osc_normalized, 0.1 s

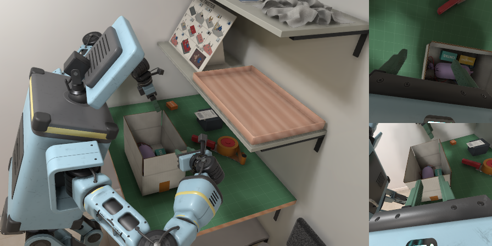R 410 -173 1123, -1 93 -38, 100 1 0, 36. L 439 234 1083, 36 -3 -93, -6 -100 1, 99. Base. Camera 23 -947 1861, 36 73 -58, 92 -39 7

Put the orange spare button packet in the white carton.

[0.000, 0.000, 0.000, 0.000, 0.000, 0.000, 0.35, 0.025, 0.167, -0.019, 0.000, 0.000, 0.000, -0.80, 0.000, 0.000, 0.000]
